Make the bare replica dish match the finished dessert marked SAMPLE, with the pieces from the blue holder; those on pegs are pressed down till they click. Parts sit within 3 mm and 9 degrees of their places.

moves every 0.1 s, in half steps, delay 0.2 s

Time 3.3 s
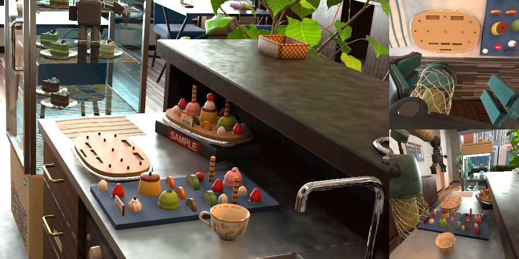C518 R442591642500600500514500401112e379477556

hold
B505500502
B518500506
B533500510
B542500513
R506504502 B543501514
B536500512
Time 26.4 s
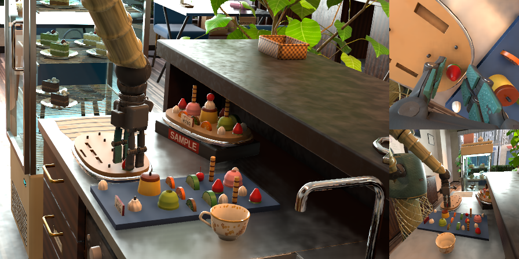C518 R471648629500600499566500425040e432506552

R543454488e490500473
R562470483e501512478
R580486479e512524486
R589500474e521534491
R591510473e528538496
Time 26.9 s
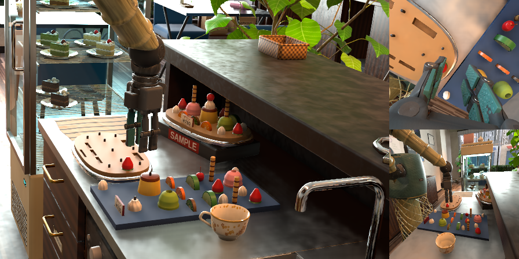C518 R481637626500600500566500425040e429506546

R592514475e528538500
R592516475e529540504
R592516475e529542506
R589518474e530542510
R580520477e528540512
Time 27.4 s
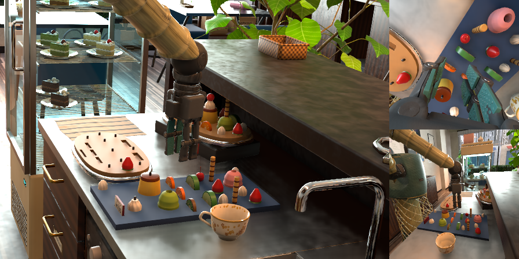C518 R509639618499600500566500425040e439520546

R566520483e524536513
R547520490e518528512
R527520494e513522506
R512516496
R504506499
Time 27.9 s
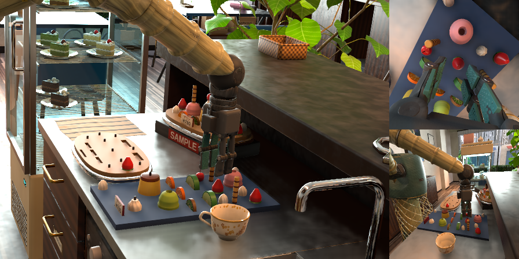C518 R526644613499600500566500425040e444528548

hold
hold
hold
R498516500
R498534500
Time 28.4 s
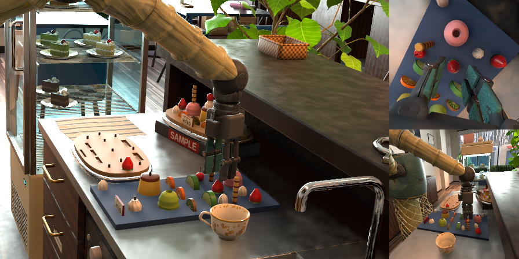C518 R528646613500600499566500425040e445530549

R498540502
R500536502
R500524502
R498514500
R498506500
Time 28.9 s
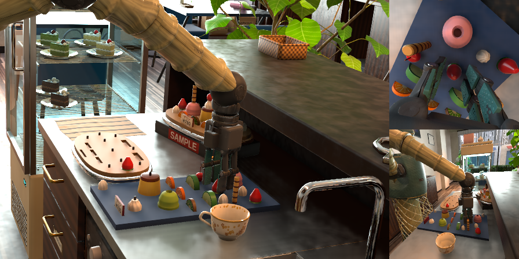C518 R528654613500600499566500425040e447534550

hold
R500498502500500500474
hold
hold
R498500500
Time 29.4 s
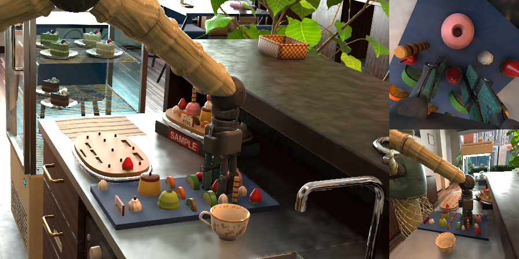C518 R528656613500600500566500425037e448534551

hold
hold
R500496500
R500484500
R498468502
R495446505e485474490
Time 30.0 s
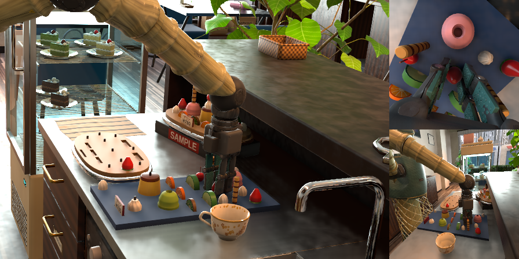C518 R528656613500600500566500425025e448534551

R489428510e480466487
R480428519e479462493
R470440528
R457462540
R448480549
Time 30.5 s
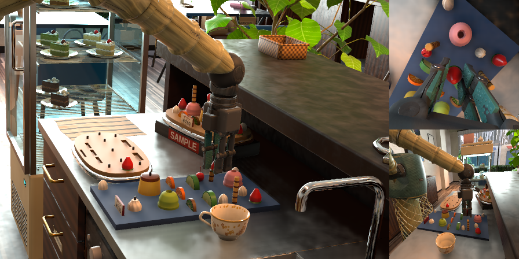C518 R525641615500600500566500425025e443526548

R437496559e491474521
R430506566e494476527
R429508568e496476533
R427508569e497476537
R425510569e496476541
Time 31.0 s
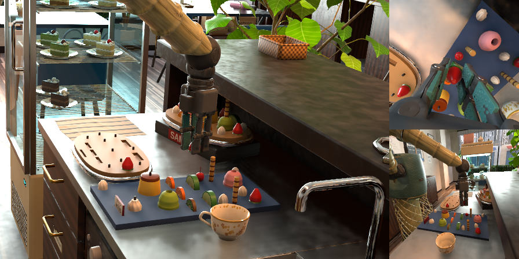C518 R510637629500600499566499425025e440517554

R427510569e496478545
R429510568e496480547
R427512569e499482551
R428516566e499484555
R434520564e500488557
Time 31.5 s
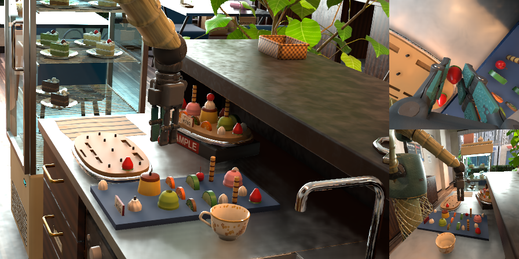C518 R490640648500600499566499425025e439511567

R443524554e501494552
R455524540e502498542
R471524526e506504529
R486524512e506508517
R497514505e505506505
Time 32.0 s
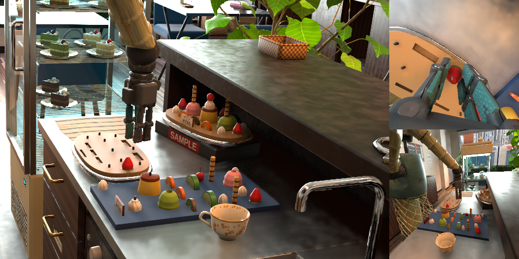C518 R472646664500600499566499425025e439508584

Re502502500
R500498500
hold
hold
R500504500
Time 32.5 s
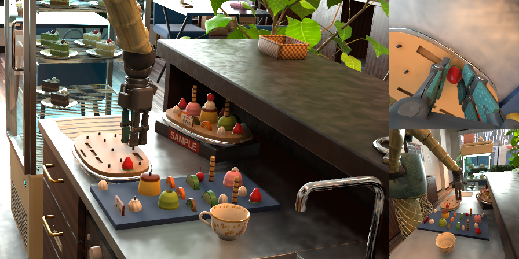C518 R471649665500600500566500425025e440509585

R500508502
R500510502
R500512500
R500516500
R500522500
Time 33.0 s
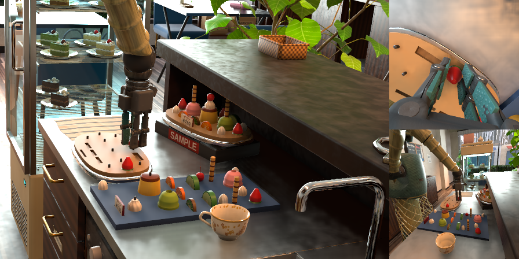C518 R471650666500600499566500425025e440510585

R500520500
R500518500
R500520500
R500518500e505508503
R500508500e502504498
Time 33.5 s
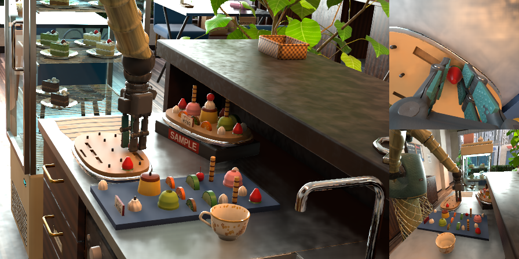C518 R471652666500600500566500425025e441511586

R500498500e497498496
R500496500e498496498
R500496500500500498500e498496500
hold
hold
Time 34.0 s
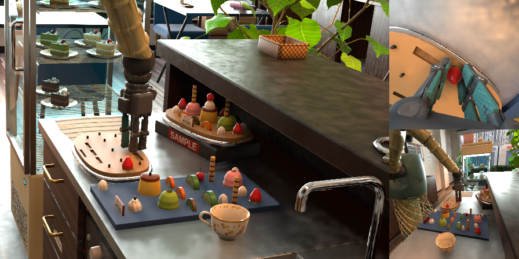C518 R471652666500600500566500425025e441511585

R500496500500500498514
hold
hold
hold
hold
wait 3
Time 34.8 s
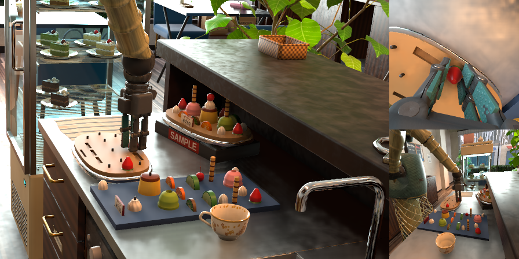C518 R472652665500600500566500425037e441510585

hold
R500498500
R500494500
R500482500
R502468500
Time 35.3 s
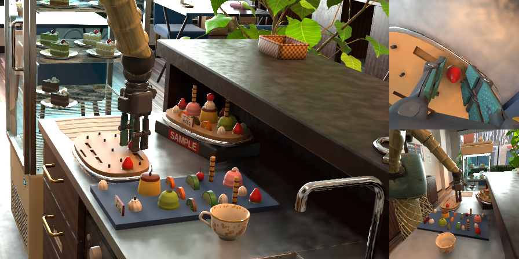C518 R471652665501600500566499425039e441510586

R509448495500496500500
R518434487500490500500e486484454
R533436473500484502500
R549446463500476502494
R562464455500470500500
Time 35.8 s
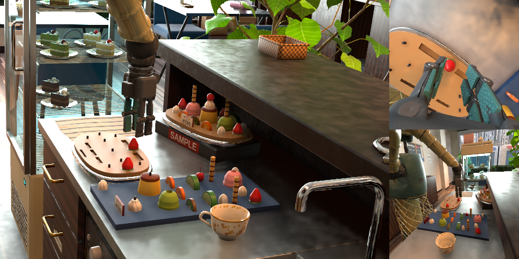C518 R474639663501600500570499428039e437506579

R570480448498466500500
R575490445498464500500e514540444
R575500445500464498500e517544445
R575506443500464498500
R573506446500464500500
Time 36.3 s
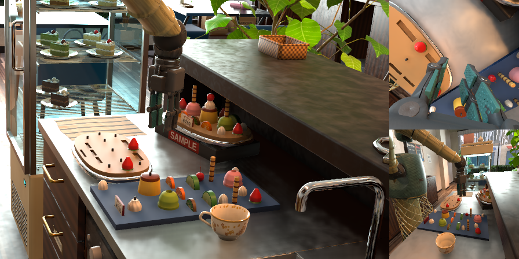C518 R495632648500600500590500456033e440515559

R574508448500464500500
R575510445500464498500e514544468
R575510443500464498500e514546470
R573510446500464498500e515544476
R573514446500462498500e516544482
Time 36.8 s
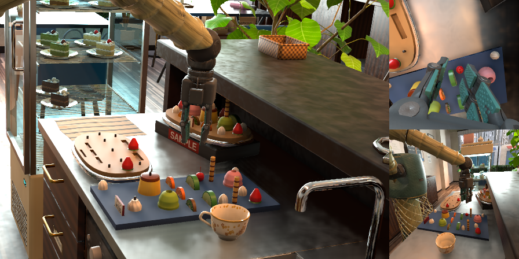C518 R516634632500600500600500490033e444527550

R573518446500462498500e516546488
R573524446500464498500e517548492
R572532448500466498500e520552495
R561540457500470498500
R546546467500478498500
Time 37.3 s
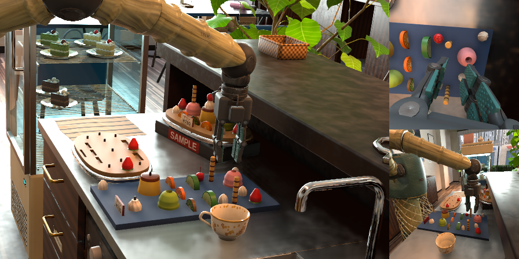C518 R536640617500600500597500525033e449541546

R526542482500488498500
R509532495498494498500
R500516502
hold
hold
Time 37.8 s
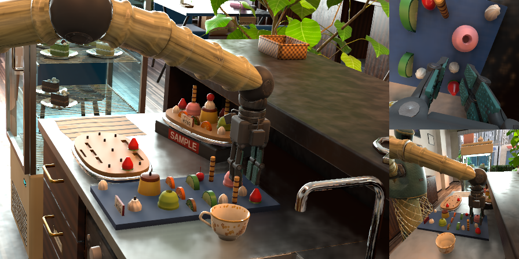C518 R543649612500600499593501537033e452548547

hold
R498512500
R498524500
R498530500
R500526500e504518497
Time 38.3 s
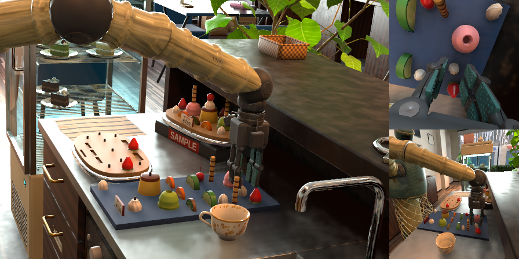C518 R543652612500600499593500536033e452549548

R500518500
R500510500
hold
hold
R498498500500500500475
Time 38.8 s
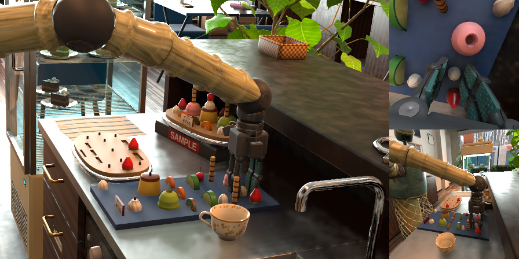C518 R543657612500600499593500536033e453552548

hold
hold
hold
hold
hold
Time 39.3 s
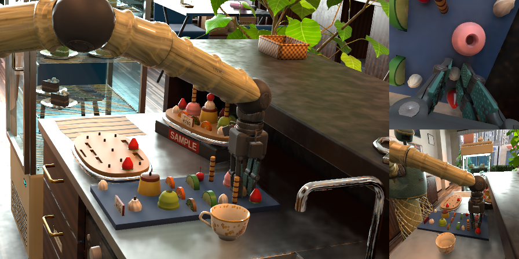C518 R543657612500600499593500536019e453552548

R500496500
R500484502
R496468503500502500500
R489450506500504500500
R477442509500506500500
R462440515500510500500e479458481
R446448521500516502500e477458479
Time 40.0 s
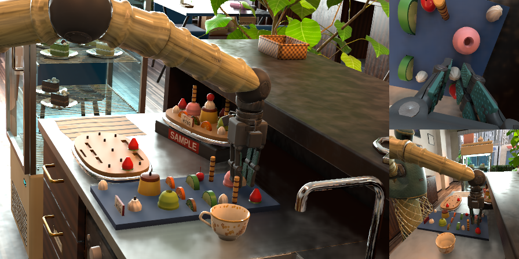C518 R541649613500600499594500534019e451548547

R431460530500522502500e475454483
R418472535500524502500e476454487
R410482536500526502500e476456489
R406492537500528502500e479458497
R406500539500530502500e482462500
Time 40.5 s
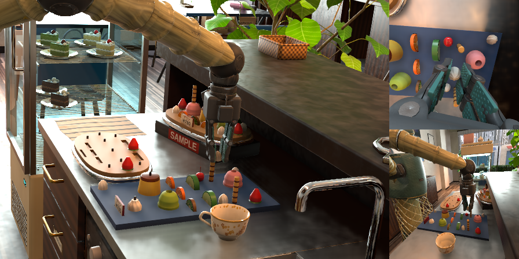C518 R521637621501600500599499514019e444532542

R406506539500530502500e484466504
R406508539500528502500e485466510
R408512539500528502500e488466516
R410518538500528502500e491468521
R414524536500526500500e496474527
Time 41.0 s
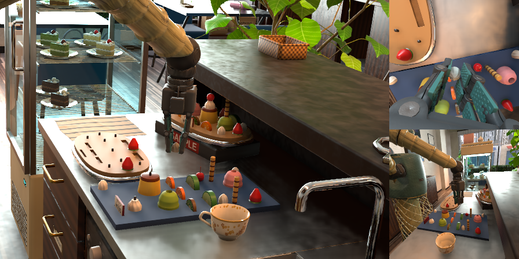C518 R495639631501600500599499486019e439522544

R429530528500522500500
R446536521500516502500
R470534514500508502500
R487528506500504502500
R496516501
